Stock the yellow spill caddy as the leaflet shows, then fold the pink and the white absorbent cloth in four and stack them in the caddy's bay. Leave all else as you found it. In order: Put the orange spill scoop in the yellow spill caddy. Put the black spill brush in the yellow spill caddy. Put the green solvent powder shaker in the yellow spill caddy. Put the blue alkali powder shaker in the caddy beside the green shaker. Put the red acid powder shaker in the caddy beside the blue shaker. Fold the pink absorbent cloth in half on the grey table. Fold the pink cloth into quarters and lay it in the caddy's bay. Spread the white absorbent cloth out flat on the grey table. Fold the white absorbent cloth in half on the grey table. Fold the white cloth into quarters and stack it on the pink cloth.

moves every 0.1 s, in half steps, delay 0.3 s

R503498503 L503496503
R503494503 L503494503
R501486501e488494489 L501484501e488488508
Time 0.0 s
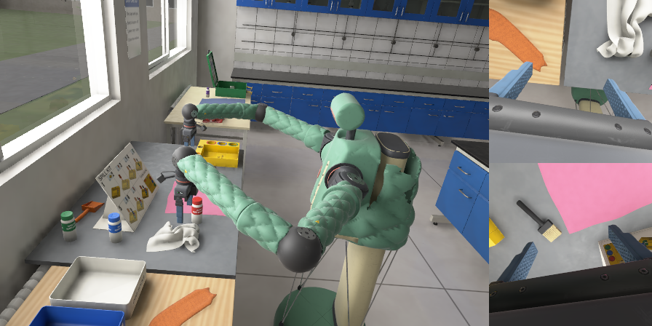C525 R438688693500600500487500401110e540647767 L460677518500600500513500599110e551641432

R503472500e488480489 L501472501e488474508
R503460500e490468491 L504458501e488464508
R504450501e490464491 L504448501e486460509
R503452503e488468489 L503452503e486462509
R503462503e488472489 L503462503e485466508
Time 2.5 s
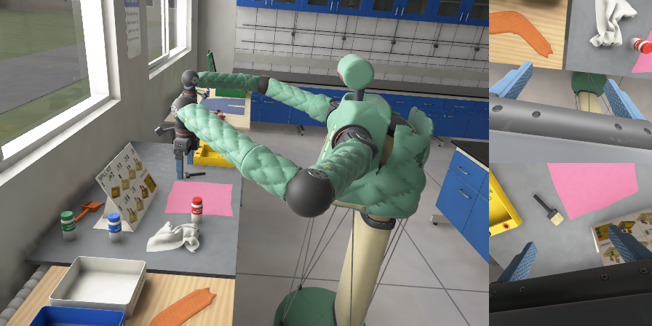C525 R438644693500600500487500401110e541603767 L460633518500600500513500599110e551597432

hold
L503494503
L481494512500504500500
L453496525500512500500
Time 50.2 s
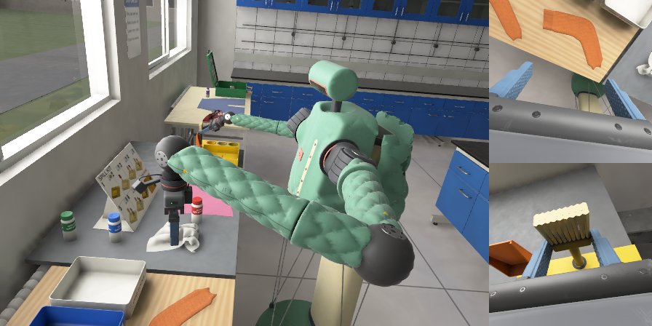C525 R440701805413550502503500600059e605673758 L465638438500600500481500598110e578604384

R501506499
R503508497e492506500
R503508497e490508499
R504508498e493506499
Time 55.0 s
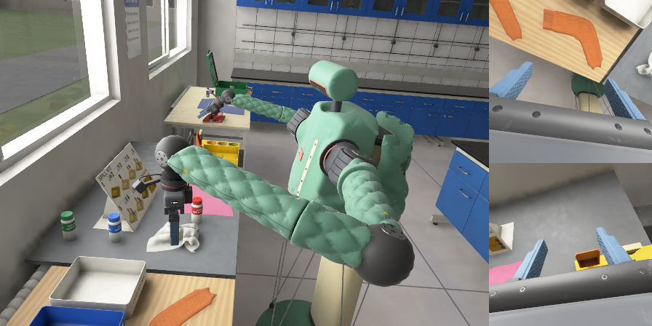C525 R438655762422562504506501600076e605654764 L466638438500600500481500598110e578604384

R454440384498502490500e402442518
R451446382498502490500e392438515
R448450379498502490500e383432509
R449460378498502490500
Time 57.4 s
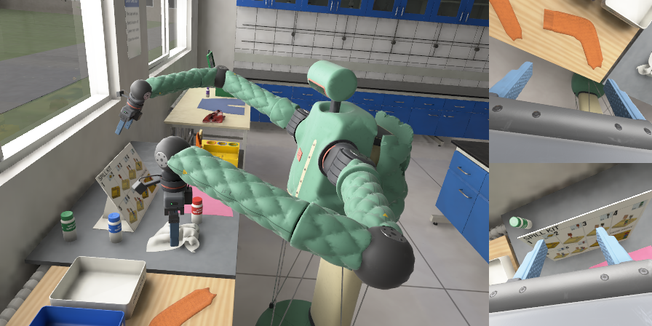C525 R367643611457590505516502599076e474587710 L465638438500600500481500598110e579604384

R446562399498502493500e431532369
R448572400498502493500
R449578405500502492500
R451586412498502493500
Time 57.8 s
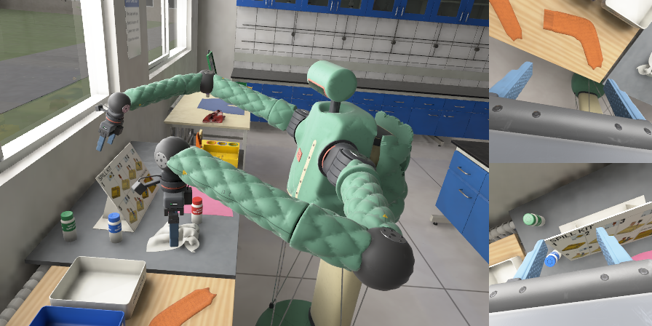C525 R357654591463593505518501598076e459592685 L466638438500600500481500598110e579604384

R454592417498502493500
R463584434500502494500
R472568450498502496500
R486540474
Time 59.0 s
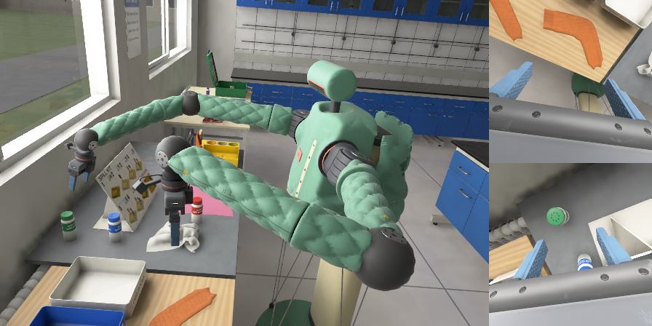C525 R342682563471596505520501598076e447609651 L466638438500600500481500598110e579604384

R481562482499500499500
R478568480500500497500
R478572480500500497500
R481566480500500497500
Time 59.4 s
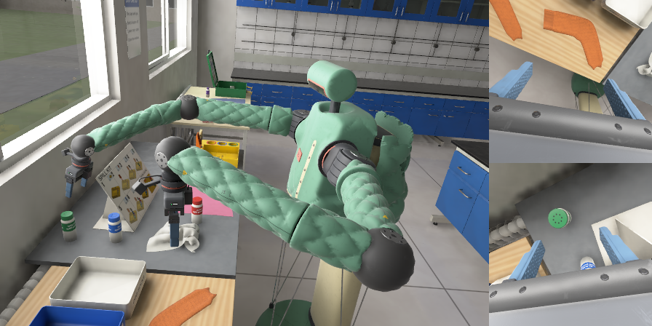C525 R339691560472596506520500598085e446615644 L466638438500600500481500598110e579604384

R484556482
R488536489
R497516497
hold
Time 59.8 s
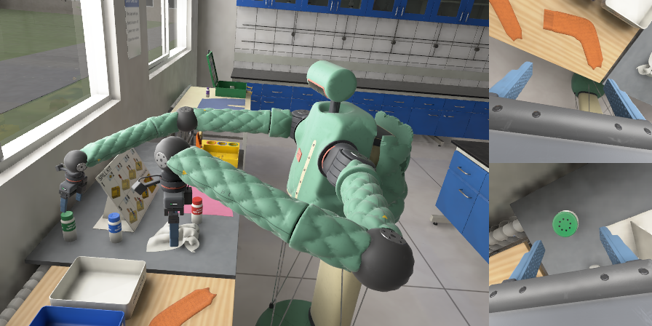C525 R334706555475597506520499598085e446625632 L465639438500600500481500598110e579604384

hold
hold
R497514503
R494530503
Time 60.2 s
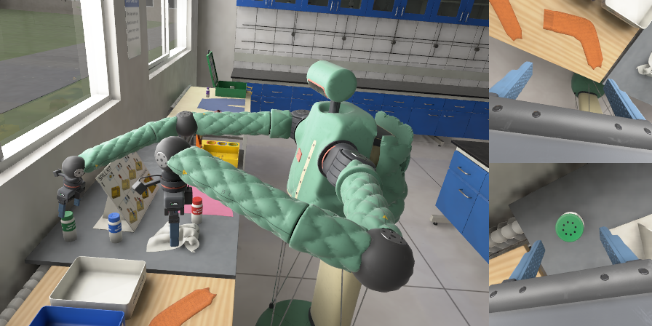C525 R334708555475597506520500598085e446627630 L466638438500600500481500598110e579604384

R492542503
R492538506
R493538507
R495540506
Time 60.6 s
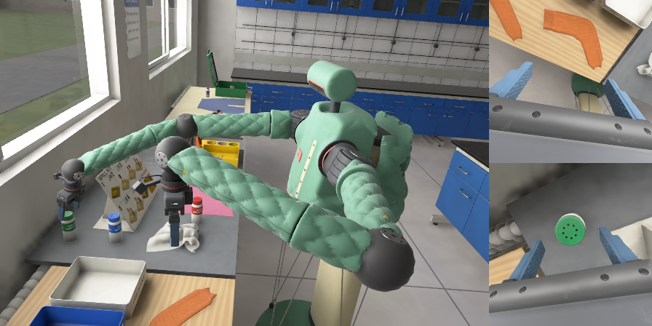C525 R332713555475597506520500598085e447631626 L466638438500600500481500598110e579604384

R496536504499502501500
R497532506
R499518504500500500500
hold
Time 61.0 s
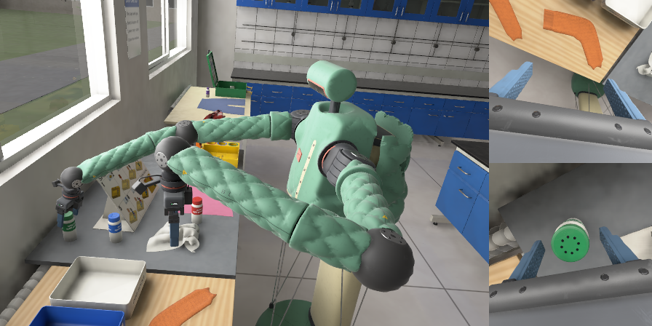C525 R330722555475597505521500598085e447637622 L466638438500600500481500598110e579604384

R504496504
hold
R504494504499500501460
R504494504499500501460
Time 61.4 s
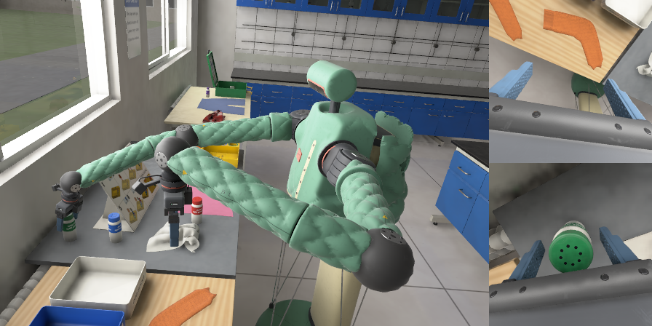C525 R329725556475597506521500598085e448639620 L466638438500600500481500598110e579604384

R504496504500500500460
R506496503500500500460
R504496501500500500490
R504496504500500500490
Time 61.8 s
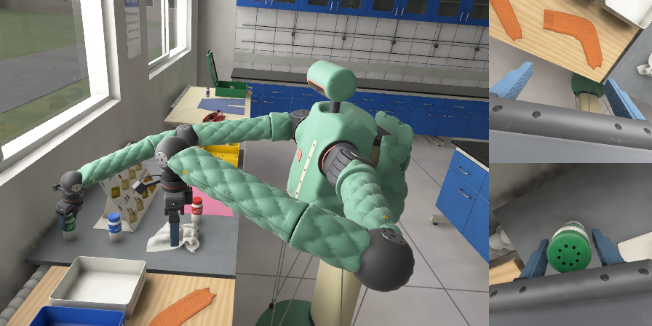C525 R329725556475597505521500598051e448639620 L466638438500600500481500598110e579604384

R506496503500500500490
hold
hold
hold
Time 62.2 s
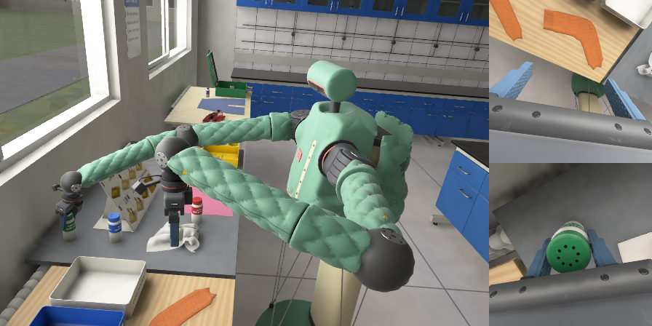C525 R329725556475597505521500598051e448639620 L466638438500600500481500598110e579604384

hold
R503462508
R502428518
R494398548
R493390578
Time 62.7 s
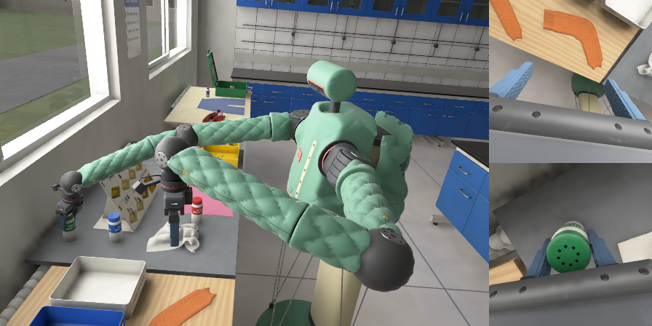C525 R329721556475597505521500598051e448638621 L465639438500600500481500598110e579604384

R489386598500498500500e495450547
R490390602e499452548
R497398606e502456557
R506408612500498500500
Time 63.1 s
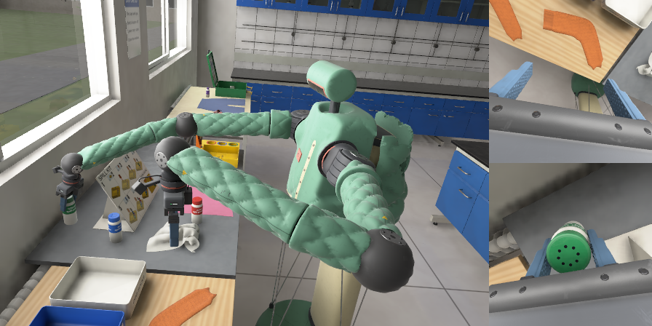C525 R327703569475597505520500598051e446625637 L466638438500600500481500598110e579604384

R515412614
R519418618499498499500
R524422619
R528424623500498500500
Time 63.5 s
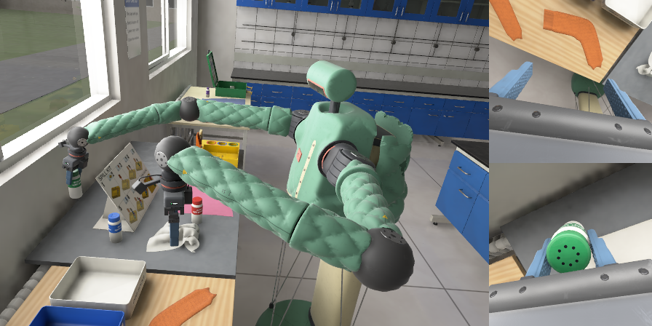C525 R327684591474596505519500598051e448613658 L466638438500600500481500598110e579604384

R535434622500498500500
R541438627
R544444624499498499500e536484582
R542444626e540482578
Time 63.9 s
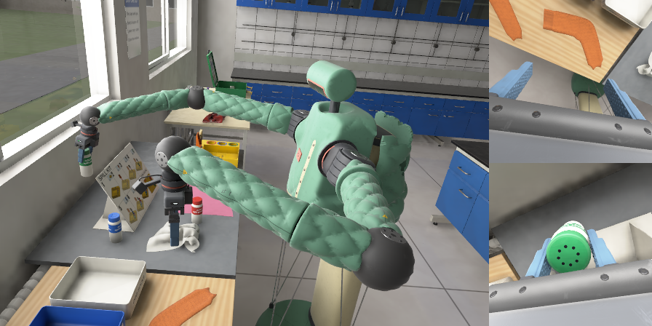C525 R334668618474597504517500598051e455605681 L466638438500600500481500598110e579604384

R546448627500498500500
R552458624
R556460628500498500500
R558462626
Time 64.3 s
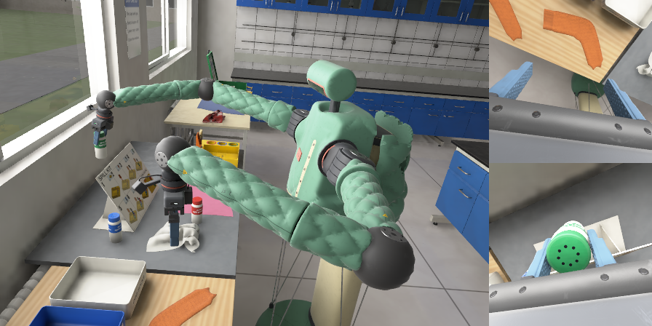C525 R341659641474597504516500599051e466600703 L466638438500600500481500598110e579604384

R558464626501498499500e558500570
R561466626501496499500e557500566
R565470622e562506565
R568476622e564514564
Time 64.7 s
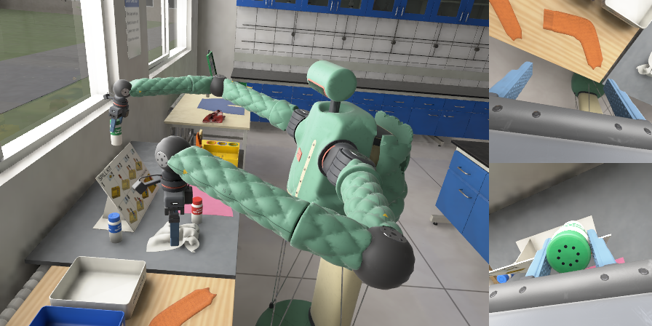C525 R352652667474596504515500599051e481600723 L466638438500600500481500598110e579604384

R569482620500498500500e566516561
R570482622e569516558
R570482619499498499500e569520552
R572482620499498499500e567522548
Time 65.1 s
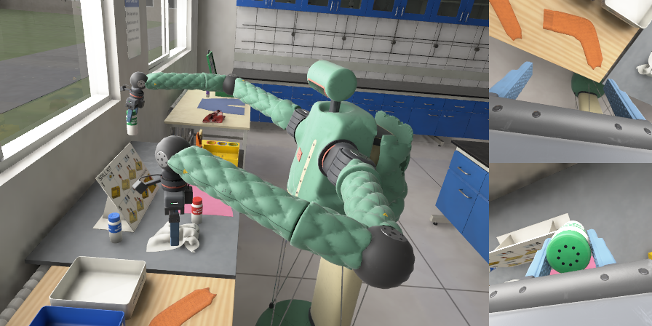C525 R365648692474597503513500599051e498602739 L466638438500600500481500598110e579604384

R574488617500498500500e570520545
R577494614
R581498613500498500500
R581496613
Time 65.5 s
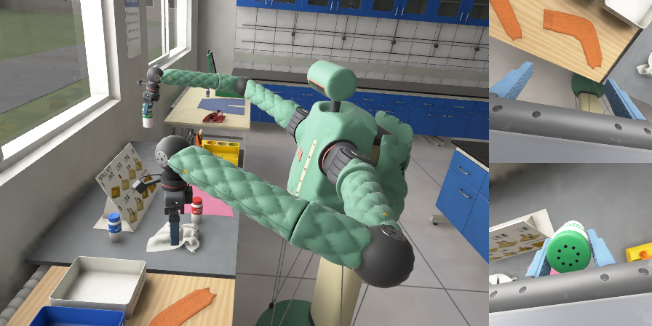C525 R380645717474597502511501599051e515606752 L466638439500600500481500598110e579604384

R581500613500498500500
R581502610501496499500
R584506607
R588512605500498500500
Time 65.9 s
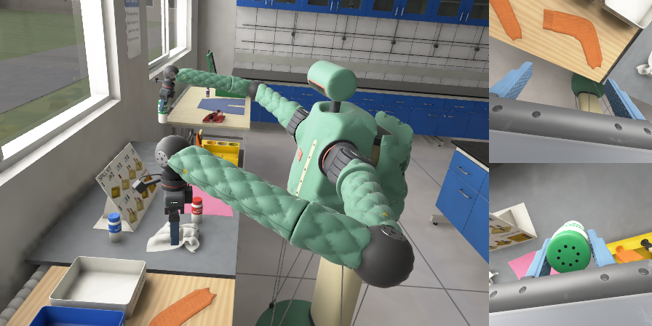C525 R396646742474597502510501600051e534614761 L466638439500600500481500598110e579605384

R591516608
R592518606500498500500
R591518602
R592524601500498500500e568534508
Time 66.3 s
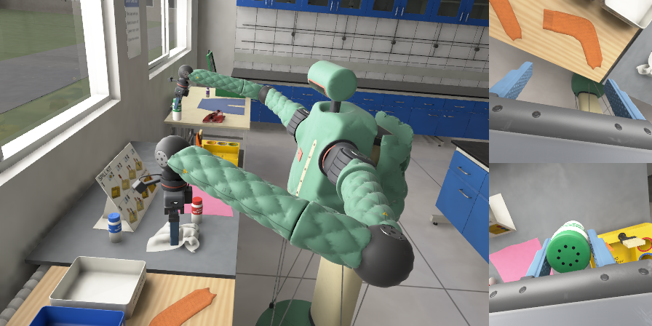C525 R413649764474597501508501600051e552622767 L465638438500600500481500598110e578605384

R592530595e565538506
R596536594500498500500e567536504
R594538589e567530501
R597542589501498499500e564532499
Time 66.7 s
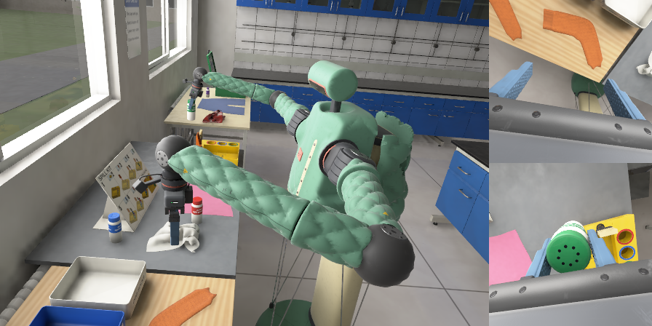C525 R432655786474597501507501600051e569630769 L466638439500600500481500598110e578604384

R600546583e566532496
R602556578500498500500e568530494
R599560569501496501500e566526493
R599564567e563530490
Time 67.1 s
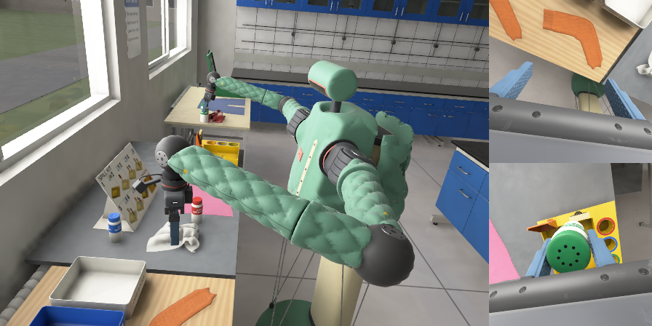C525 R454667807474597501505501600051e584637769 L465638439500600500481500598110e578604384

R600570559e562528489
R601578552e565528486
R599584542500498500500e563526485
R593586531e556530483
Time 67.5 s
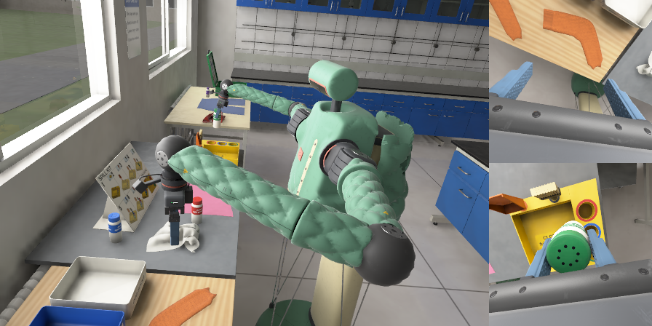C525 R471679819474597501503500600051e600644767 L466638438500600500481500598110e578604384

R585582523500498500500e552530482
R572572520e543526483
R547556511e522518491
R523540505e503512497
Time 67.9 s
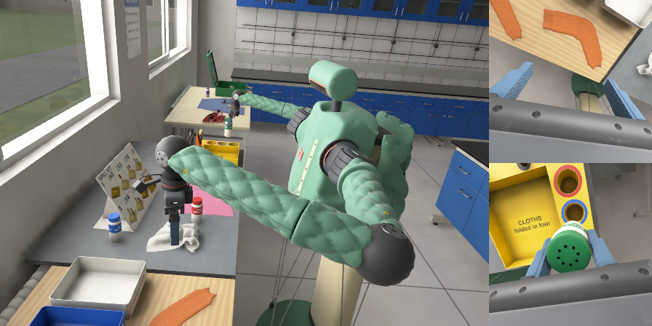C525 R490698827474597500502500600051e613650763 L466638438500600500481500598110e578604384

R508520500e497504500
R504504498
hold
hold
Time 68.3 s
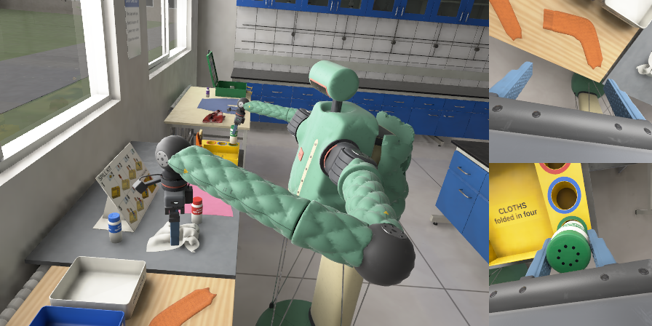C525 R496708829474597500502500600051e617653761 L465638439500600500481500598110e578604384

hold
hold
R501498499
R500500494
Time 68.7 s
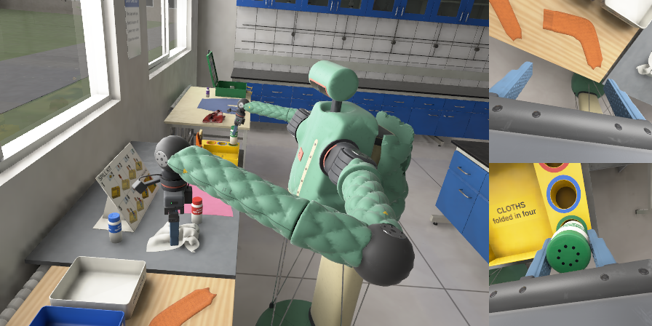C525 R496708828474597500502500600051e618653761 L466638438500600500481500598110e578604384

R501502493
R503504494
R503506497
R503508500
